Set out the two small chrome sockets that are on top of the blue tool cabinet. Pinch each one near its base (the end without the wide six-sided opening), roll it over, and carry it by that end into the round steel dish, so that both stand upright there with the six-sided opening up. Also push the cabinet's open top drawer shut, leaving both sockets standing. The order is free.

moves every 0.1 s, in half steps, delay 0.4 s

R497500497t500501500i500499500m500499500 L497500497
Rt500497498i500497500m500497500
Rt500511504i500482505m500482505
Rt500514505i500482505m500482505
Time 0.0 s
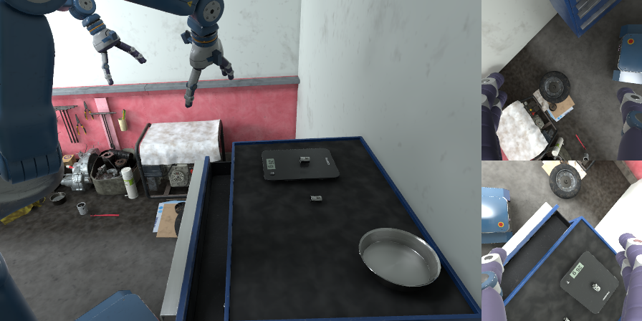C532 R476570457493590542568473569126t500425646i512574647m488574647e421496371 L393578539541591500437528428126t500575645i512426647m488426647e307496485

Rt500514505i500482504m500482504
R499498496t500508502i500481502m500481502
Rt500505500i500482501m500481501
Rt500504500i500485500m500482500
Rt500506500i500488499m500482499
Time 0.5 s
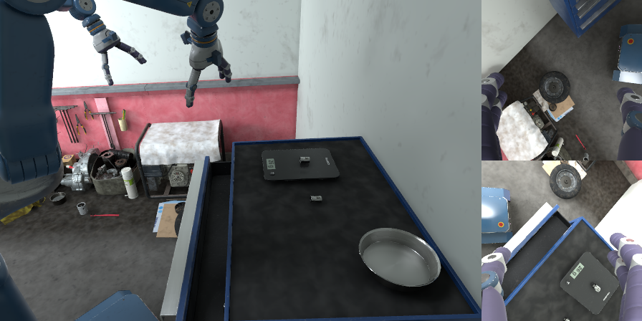C532 R475570457493591542568473569111t500433648i512561650m488561650e421496371 L392578539541591500437528428126t500575645i512426647m488426647e307496485

Rt500507500i500491498m500482498
Rt500509500i500493498m500482497
Rt500509499i500494498m500482496
Rt500510499i500494498m500483495
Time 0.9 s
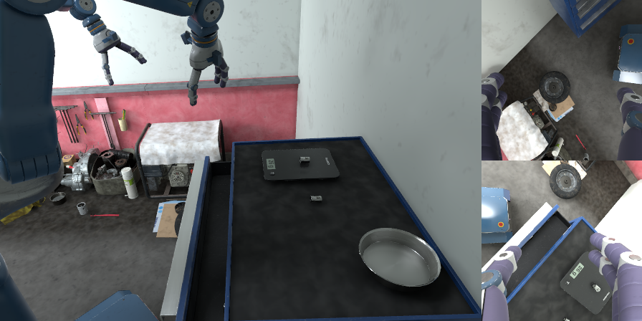C532 R476570457493591542568473569081t500442650i512540652m488539652e421496371 L393578540541591500437528428126t500575645i512426647m488426647e307496485

Rt500509498i500494497m500483494
Rt500509497i500495497m500484493
Rt500509497m500484492
R496496493t500507497m500485491
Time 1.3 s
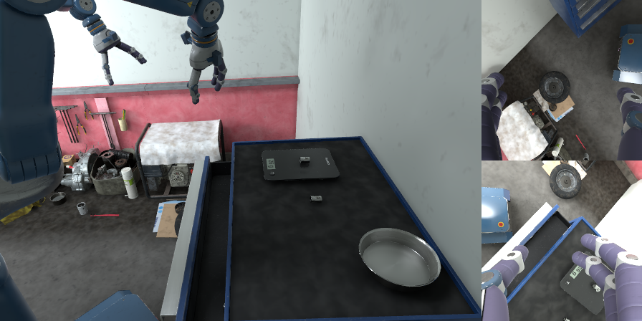C532 R476570457493591542568473569055t500451650i512530650m488517649e421496371 L393578539541591500437528428126t500575645i512426647m488426647e307496485

R496496491m500486491
Rm500490492
Rt500501500m500494493
R497494495m500496494
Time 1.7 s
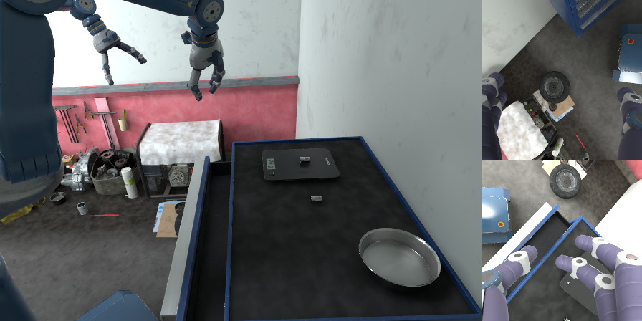C532 R476570457493591542568473569033t500462648i512524647m488500643e421496371 L393578539541591500437528428126t500575645i512426647m488426647e307496485

Rm500497495
R499494498m500497494
R502492509506506501500m500498495
R509492525516512502500m500498495
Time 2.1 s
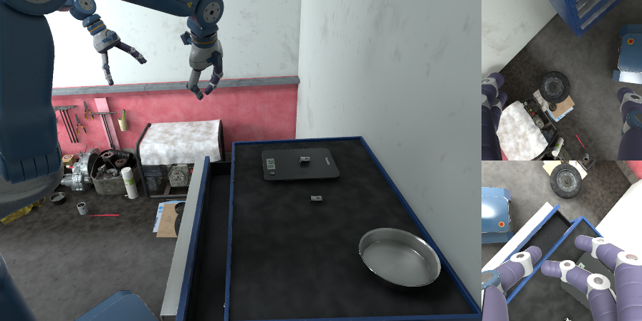C532 R475570456493591542568474569019t500467645i512523646m488484631e422496370 L393578539541591500437528428126t500575645i512426647m488426647e307496485

R521492544525522506500m500498495
R536492558533532510500m500499495
R554486568542544512500m500499495
R572482568546554513500m500499495
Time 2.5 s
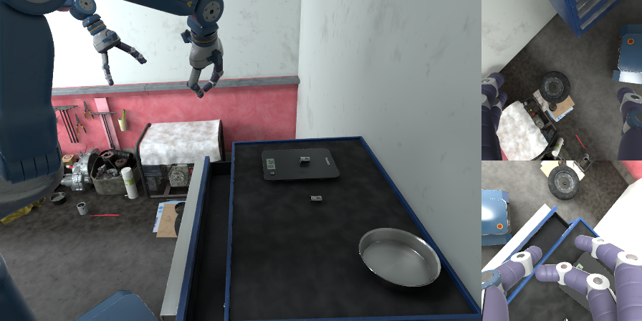C532 R476569458494589545570472566017t500468645i512523646m488480624e421496371 L392578539541591500437528428126t500575645i512426647m488426647e307496485

R595480559550568516500m500499495
R618486542551578518500t500501500m500499495
R636498515548588522500t500502499m500500495
R648516481543598526500t500503498m500500494
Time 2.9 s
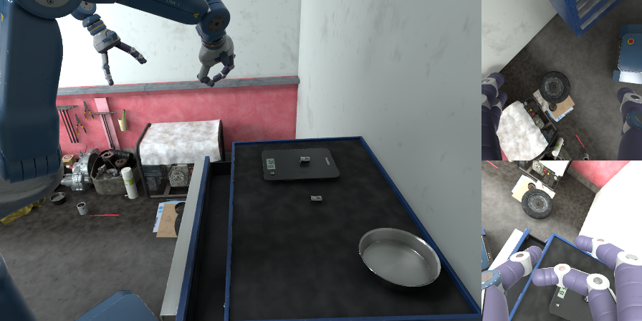C532 R485566472502575566585463539016t500468645i512523646m488478617e425497372 L393578540541591500437528428126t500575645i512426647m488426647e307496485

R645542443534604530500t500503498m500500495
R632570408527610533500t500504498m500500494
R612590378520612536500t500504498m500500494
R582606361511610540500t500503497m500500494
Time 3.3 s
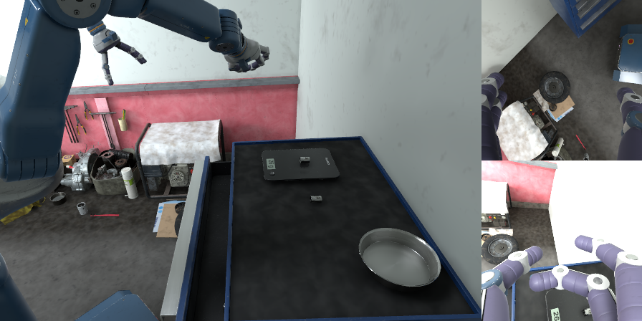C532 R507563480531555578594471484014t500469645i512523646m488477612e433501376 L392578539541591500437528428126t500575645i512426647m488426647e307496485

R547622351505608542500t500503497m500501494
R511622355501600541500m500501495
R486614359499594541500
R470596374498582536500
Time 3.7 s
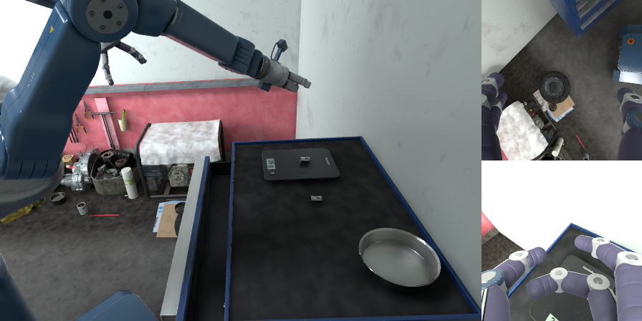C532 R538577460571554545552503414009t500474642i512523646m488477604e441507378 L393578539541591500437528428126t500575645i512426647m488426647e307496485

R461576394497570530500m500500499
R461562413497558524500
R467542439496542518500
R478524462497524512500
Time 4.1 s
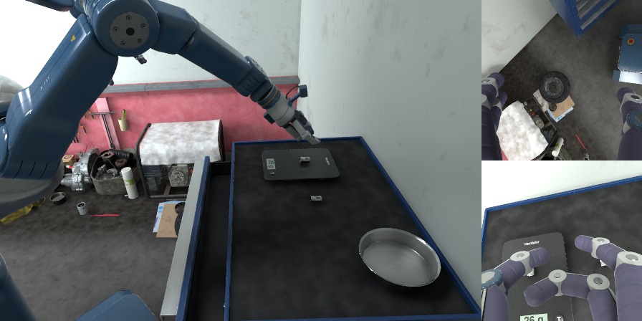C532 R541601432567575498485511402007t500476639i512523646m488478598e448513381 L393578540541591500437528428126t500575645i512426647m488426647e307496485

hold
R493500488498504501500
hold
hold
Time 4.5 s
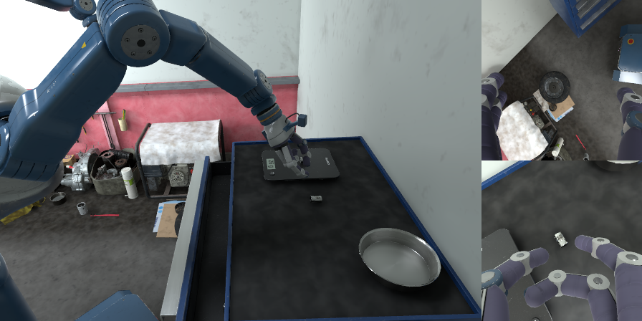C532 R534612417550583476451505413007t500477639i512523646m488478597e452517381 L393578539541591500437528428126t500575645i512426647m488426647e307496485

hold
hold
hold
R497500493
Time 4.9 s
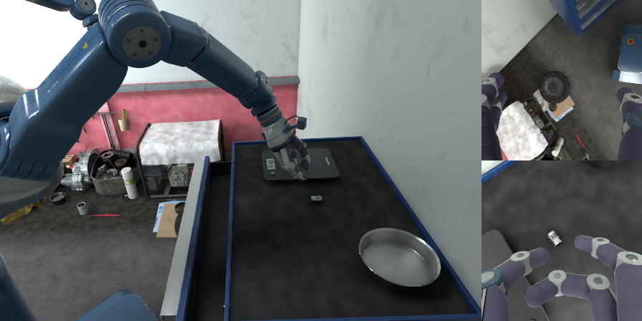C532 R533613416548584475448504414007t500477639i512523646m488478597e452518381 L393578539541591500437528428126t500575645i512426647m488426647e307496485

hold
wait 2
R504516491500500508500
R514538491500500516500
R525558491499500522500
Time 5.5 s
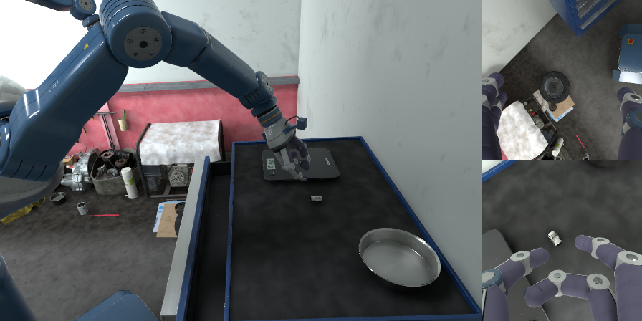C532 R534613416548584474448503414007t500477639i512523646m488478597e452518382 L393578539541591500437528428126t500575645i512426647m488426647e307496485

R528566492500500527500
R524566493500500525500
R516558493500500518500
R506542493500500510500
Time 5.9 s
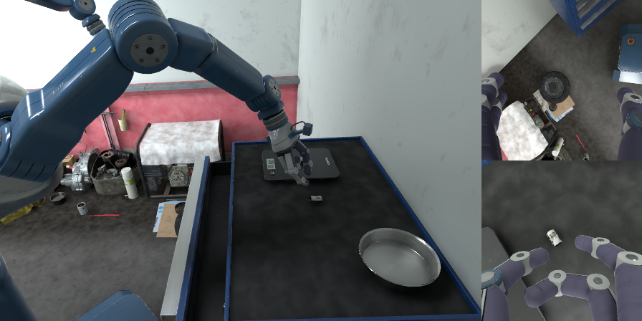C532 R536619416541587475448500414007t500477639i512523646m488478597e454521384 L392578539541591500437528428126t500575645i512426647m488426647e307496485

R498528491
R494512490
hold
Rt500501499
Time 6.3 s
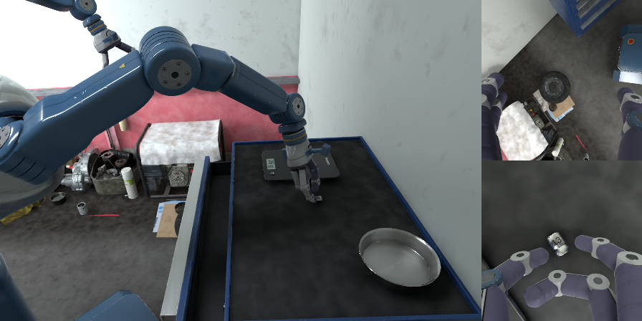C532 R541632416527593474449491414007t500477639i512523646m488478597e461534391 L393578540541591500437528428126t500575645i512426647m488426647e307496485

Rt500502497
Rt500502498i500491500
Rt500507500i500487498
Rt500511501i500487497
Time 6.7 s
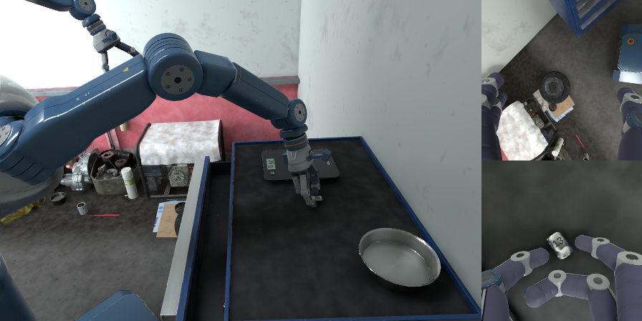C532 R541635417526593475450491414007t500477639i512523646m488478597e462537393 L392578539541591500437528428126t500575645i512426647m488426647e307495485

Rt500509501i500486495
Rt500507501i500487496
R496496491t500508499i500488496
Rt500510496i500488496
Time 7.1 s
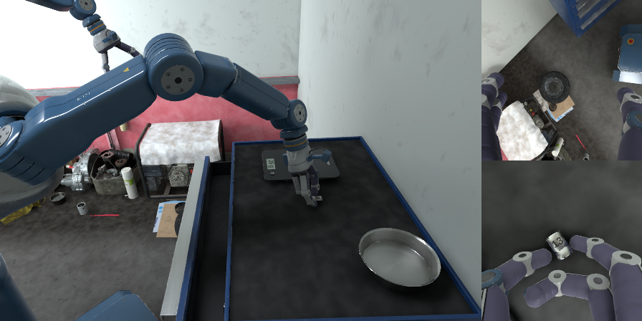C532 R541635416526593475450491414000t500482637i512515646m488478597e462537393 L392578539541591500437528428126t500575645i512426647m488426647e307496485

Rt500512494i500487495
Rt500510495
Rt500509495
Rt500507495
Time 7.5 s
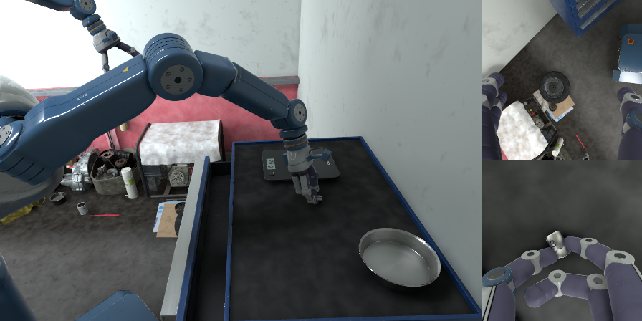C532 R541635416526593475450491414000t500487640i512510645m488478597e462537393 L392578540541591500437528428126t500575645i512426647m488426647e307496485

Rt500506496
Rt500505496
R494494490
R487476485499496504500
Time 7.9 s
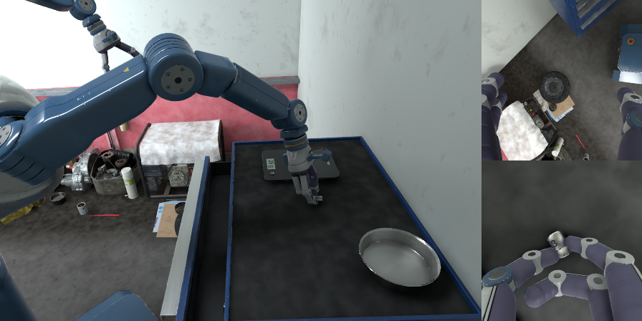C532 R541635416526593475450491414000t500489639i512511645m488478597e462537393 L392578539541591500437528428126t500575645i512426647m488426647e307496485

R473456475498490510500
R449460455497486514500
R424474437496484516500
R410486426495482519500
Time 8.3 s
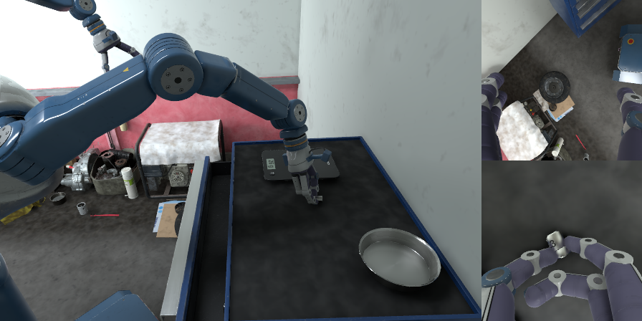C532 R541635416526593475450491414000t500487639i512509645m488478597e462537392 L393578539541591500437528428126t500575645i512426647m488426647e307496485

R409492423493480523500
R409496423492478525500
R411498424494478527500
R416502429493478529500
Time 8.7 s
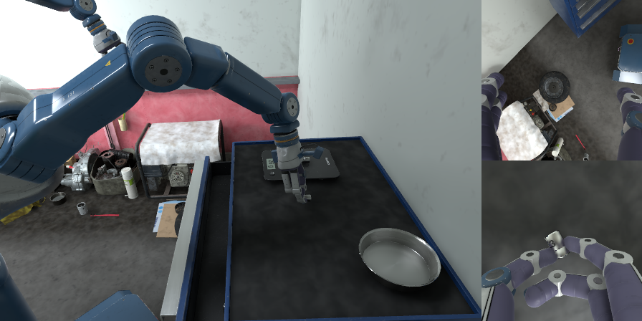C532 R530629409520595476462485409000t500487639i512509645m488478597e460529381 L392578540541591500437528428126t500575645i512426647m488426647e307496485

R427506436491482531500
R455516455486492534500
R483522476484498535500
R496518493484500535500
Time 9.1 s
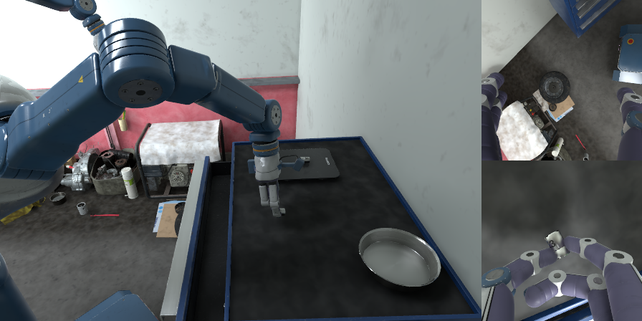C532 R512628396508597476481478404000t500487639i512509645m488478597e457527359 L393578540541591500437528428126t500575645i512426647m488426647e307496485

R497506497486500536500
R494502492487502536500
R492502490488502534500
R494502490486502534500
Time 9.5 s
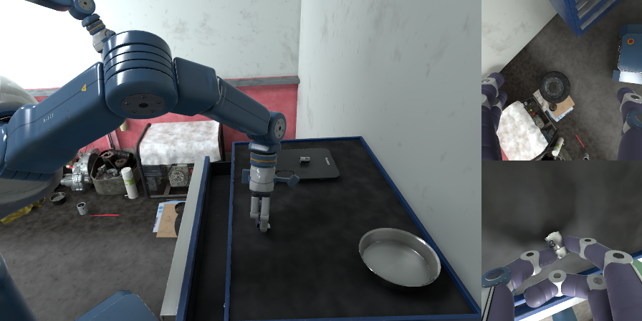C532 R505632389487594468494467406000t500487639i512509645m488478597e459531357 L392578539541591500437528428126t500575645i512426647m488426647e307496485

R496502493486500534500
R495502495486500534500
R495502495486502534500
R494500492488502526500
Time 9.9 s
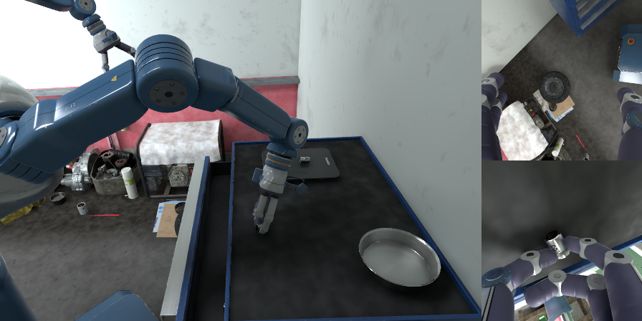C532 R504633390464584460503458409000t500487638i512509645m488478597e463535374 L392578539541591500437528428126t500575645i512426647m488426647e307496485

R492498490492500519500
R492496490495500511500t500501501
Rt500504500
R490496489498502500500t500506499
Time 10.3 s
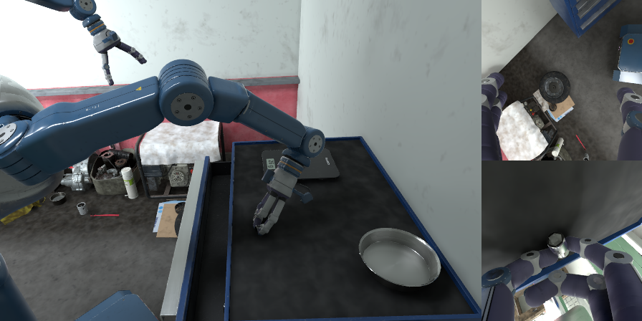C532 R504634390446569453514452414000t500487638i512509645m488478597e467548388 L392578540541591500437528428126t500575645i512426647m488426647e307496485

Rt500508497
Rt500509495
R495492486497502497500t500508495
R502478482498504491500
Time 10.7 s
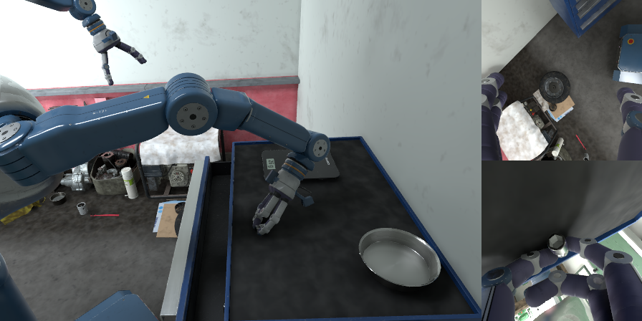C532 R504634390441564451518451415000t500487639i512509645m488478597e468555392 L392578539541591500437528428126t500575645i512426647m488426647e307496485

R513460478498506481500
R527452471498508473500
R538452468499510467500
R547460464500510465500
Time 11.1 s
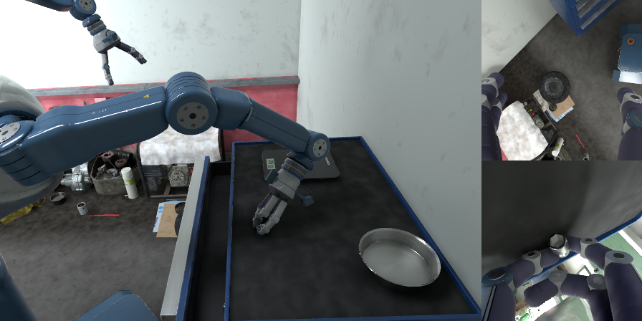C532 R504633390442565451517451415000t500488638i512510646m488478597e468555392 L392578540541591500437528428126t500575645i512426647m488426647e307496485

R552468463498510463500
R551476465498512463500
R549478466500510465500
R547478466500510463500
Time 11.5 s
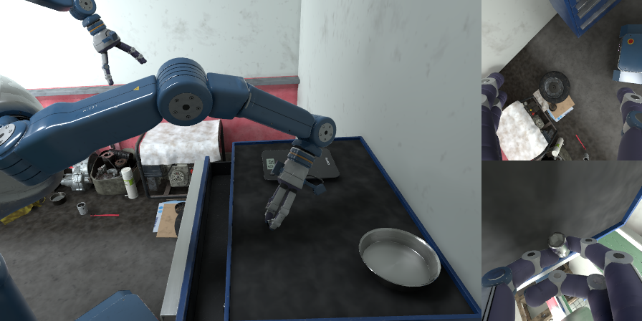C532 R512625386453576454502449414000t500488638i512510646m488478597e467547385 L392578539541591500437528428126t500575645i512426647m488426647e307496485

R545482465498510463500
R545484465498510463500
R545488465500510465500
R545490467500510465500
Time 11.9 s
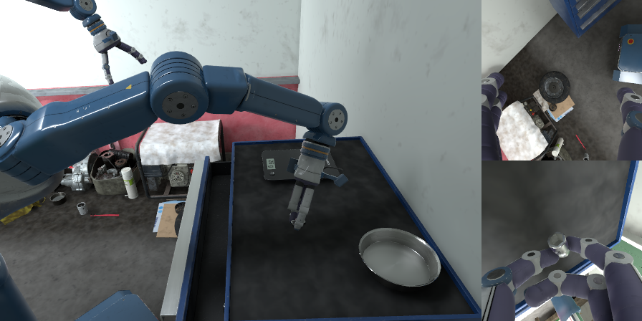C532 R523622381468584457486451414000t500488638i512510646m488478597e467543379 L393578539541591500437528428126t500575645i512426647m488426647e307496485

R543492467500510465500
R543490467498510463500
R543492467500510463500
R543494467500510463500
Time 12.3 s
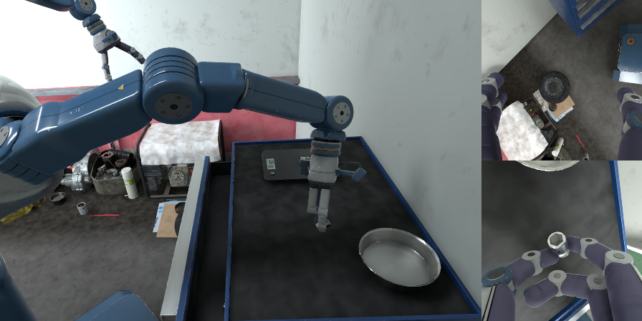C532 R537619375490591459466458416000t500488638i512510646m488478597e466540373 L392578539541591500437528428126t500575645i512426647m488426647e307496485

R543496467500510463500
R543498467498510463500
R543498467498510465500
R543500467500510463500
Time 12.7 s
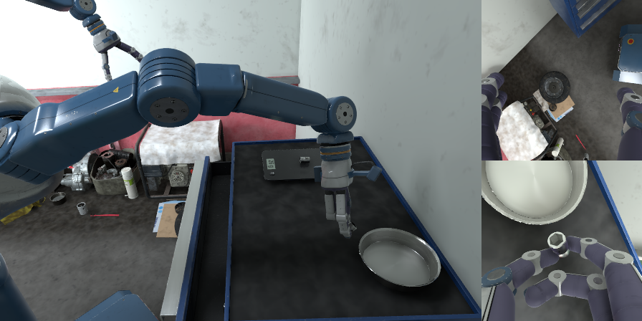C532 R549619370511590459451469419000t500488638i512510646m488478597e465539368 L392578539541591500437528428126t500575645i512426647m488426647e307496485

R543502467500510463500
R541504466500510463500
R543504467500510463500
R540504468500510463500
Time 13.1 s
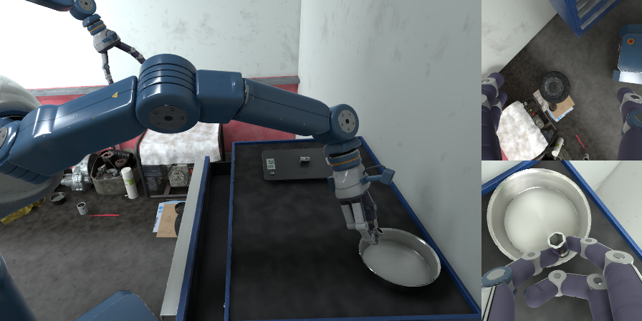C532 R560619364531585457439483423000t500488638i512510646m488478597e465541365 L393578539541591500437528428126t500575645i512426647m488426647e307496485

R538504470500510465500
R526502475498508473500
R515500479499506479500
R499498485
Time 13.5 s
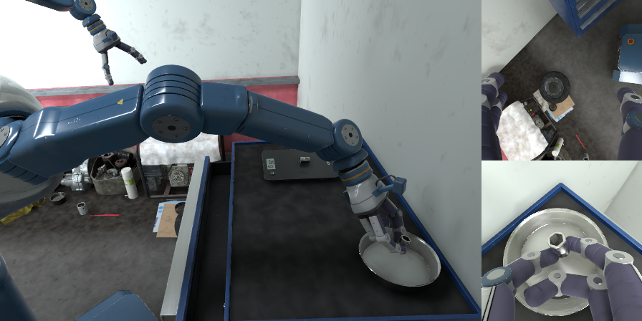C532 R572620359548575455431501427000t500488638i512510646m488478597e467545365 L392578539541591500437528428126t500575645i512426647m488426647e307496485

hold
hold
R483494492
R485498492499502498500
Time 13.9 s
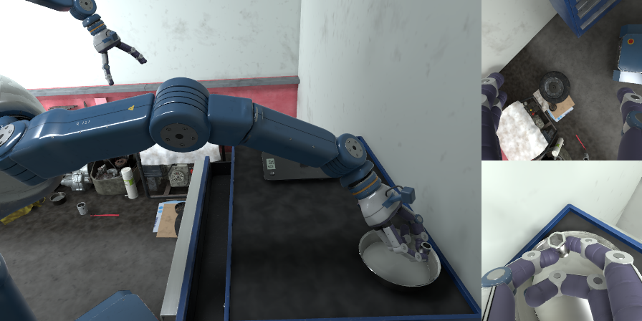C532 R580622356558566452429512431000t500488638i512510646m488478597e469551368 L393578539541591500437528428126t500575645i512426647m488426647e307496485

R486514491497502495500
R486530491498500491500
R486536491498500491500
R486534489497500493500
R486522491
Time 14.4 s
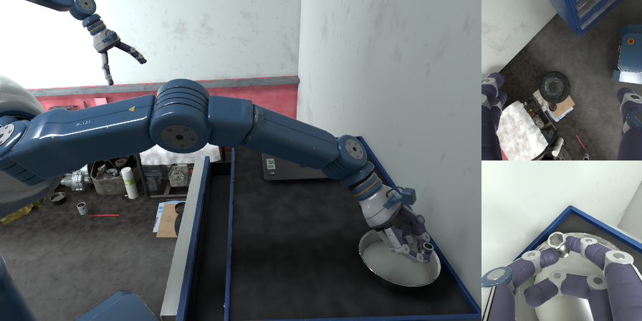C532 R581622355559565452429514431000t500488638i512510646m488478597e469552368 L392578539541591500437528428126t500575645i512426647m488426647e307496485

R483514492
hold
hold
hold
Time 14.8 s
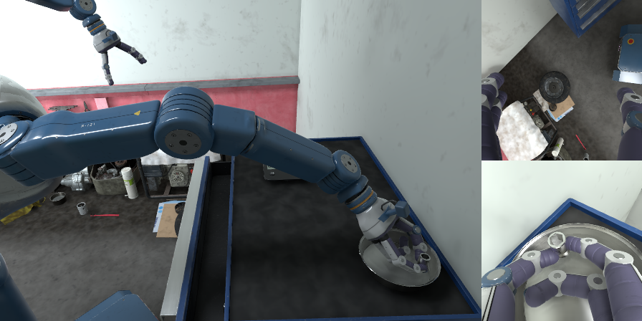C532 R581630355562561451430516430000t500488638i512510646m488478597e470556369 L393578539541591500437528428126t500575645i512426647m488426647e307496485

hold
hold
hold
hold
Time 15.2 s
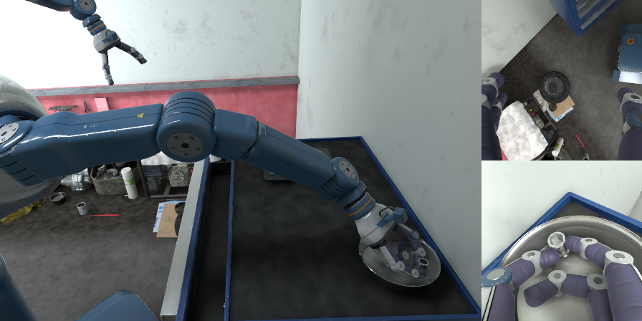C532 R581632355563561452430516430000t500488638i512510646m488478597e470557370 L393578539541591500437528428126t500575645i512426647m488426647e307496485

Rt500485503i500508499
Rt500487502i500507499
Rt500489500i500507499
Rt500492500i500511501
R483494492t500498500i500508502
Rt500500501i500505502
Rt500502500
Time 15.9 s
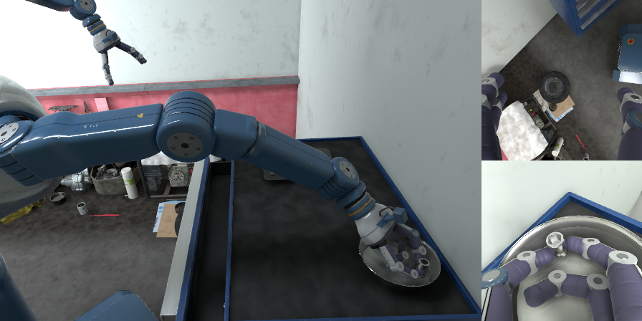C532 R581632355563561452430516430000t500479640i512514645m488478597e470557370 L393578539541591500437528428126t500575645i512426647m488426647e307496485

Rt500502500
hold
hold
R485466494
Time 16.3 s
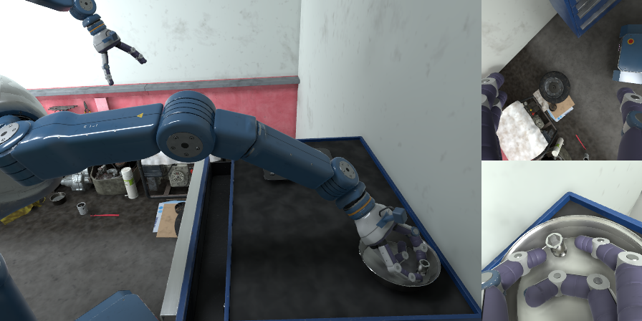C532 R581632355563561452430516430009t500475640i512523646m488478597e470557370 L393578539541591500437528428126t500575645i512426647m488426647e307496485

R481444502
R466444531501498504500
R450464564502494509500
R445478588501492513500
R443486594501492515500
R445490596501492515500
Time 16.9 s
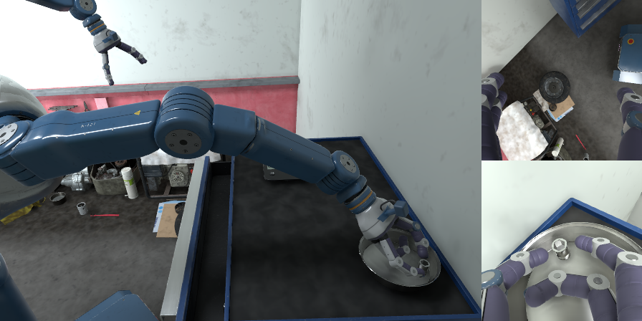C532 R581627356563561452430516430008t500476640i512523647m488478597e469553369 L393578539541591500437528428126t500575645i512426647m488426647e307496485

R445490596503490515500
R446490592503490513500
R446490592503492513500
R445490594503492513500
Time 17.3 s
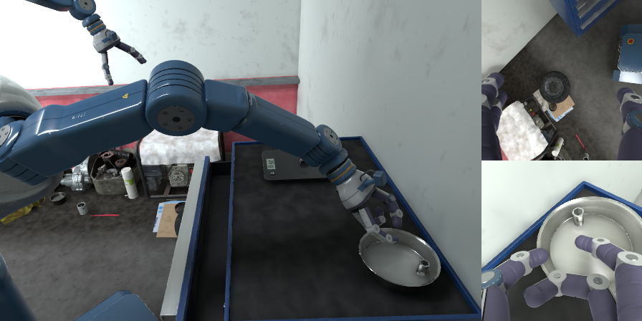C532 R573622374561566456434512426008t500476640i512523647m488478597e467544372 L392578539541591500437528428126t500575645i512426647m488426647e307496485

R447492594503492515500
R449490597505490515500
R449490595505490514500
R449488597503490513500
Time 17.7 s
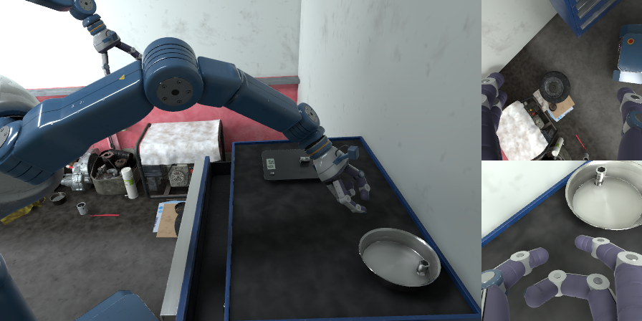C532 R563621396557572462438508422008t500476640i512523647m488478597e464537382 L392578539541591500437528428126t500575645i512426647m488426647e307496485

R449490597503490513500
R449490597505490514500
R451490597505490514500
R451490597503490515500
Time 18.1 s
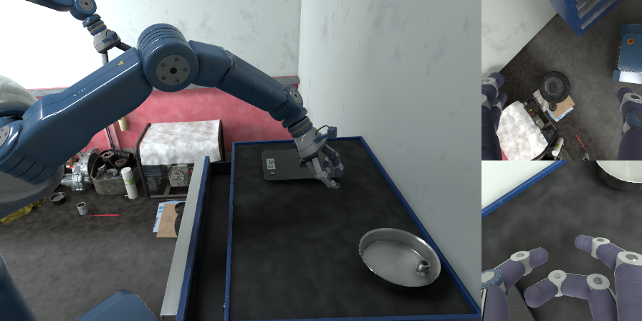C532 R553620418552579468443504418008t500476640i512523647m488478597e459533395 L393578540541591500437528428126t500575645i512426647m488426647e307496485

R446496590503492515500
R451500571501494513500
R460502546502494511500
R476506517
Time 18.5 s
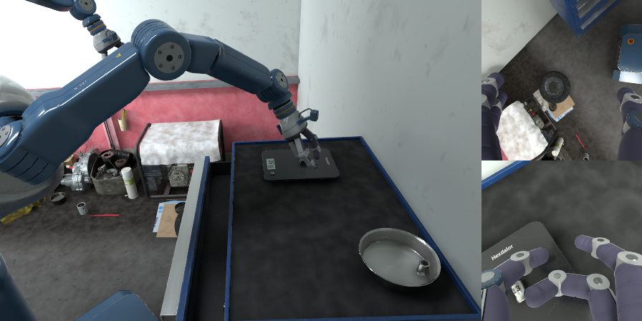C532 R544618440547584473449501414008t500476640i512523647m488478597e454532409 L392578540541591500437528428126t500575645i512426647m488426647e307496485

R484508496
hold
R487508485
R487512485
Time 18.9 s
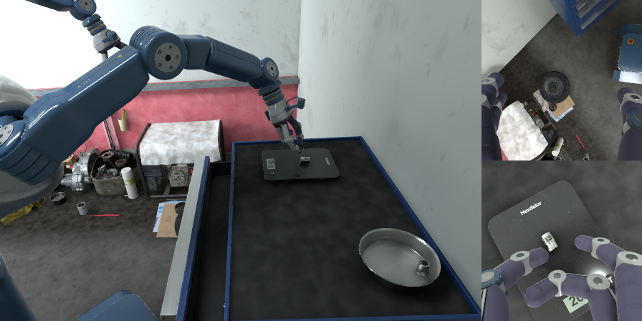C532 R537618456542588476454498411008t500476640i512523647m488478597e450536419 L392578540541591500437528428126t500575645i512426647m488426647e307496485

R493530484495500503500
R500552482
R503568480495500505500
R501570480
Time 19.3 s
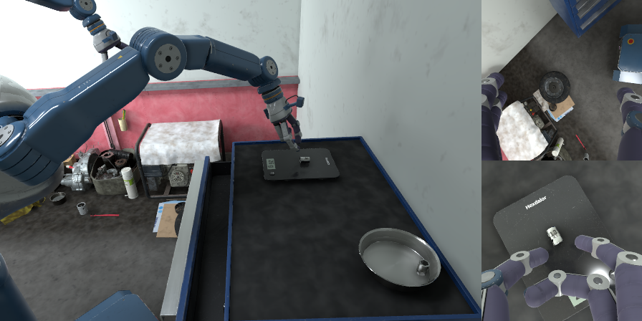C532 R536617459541589478455498411008t500476640i512523647m488478597e450537419 L393578539541591500437528428126t500575645i512426647m488426647e307496485

R490562479
R480548479
R476530478
Rt500501499
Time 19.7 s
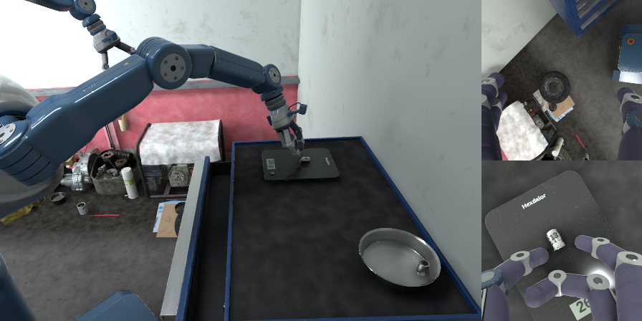C532 R538624458540589477455497411008t500476640i512523647m488478597e452544421 L392578539541591500437528428126t500575645i512426647m488426647e307496485

R474524478494502507500t500501497
R474524478t500499498
Rt500500498
Rt500508500i500501500
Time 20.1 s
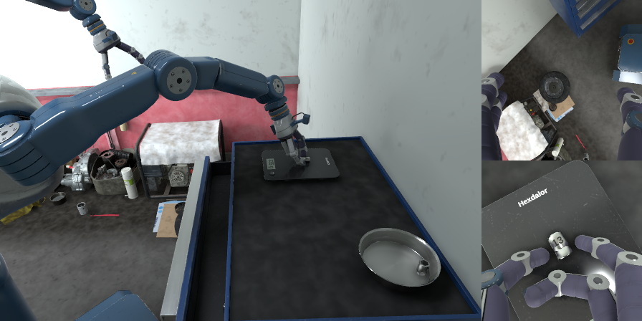C532 R541631459541588477455498411007t500477639i512523647m488478597e454549422 L392578539541591500437528428126t500575645i512426647m488426647e307495485

Rt500512501i500492502
Ri500489499
Rt500505502
Ri500493498
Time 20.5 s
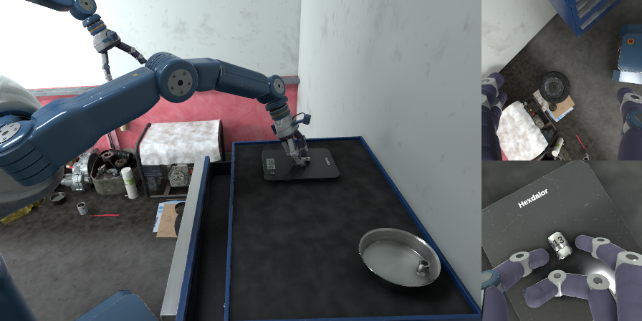C532 R541631459540589477454497411007t500477637i512523647m488478597e454550422 L393578540541591500437528428126t500575645i512426647m488426647e307496485

Rt500502500
Rt500504497
hold
Rt500503497
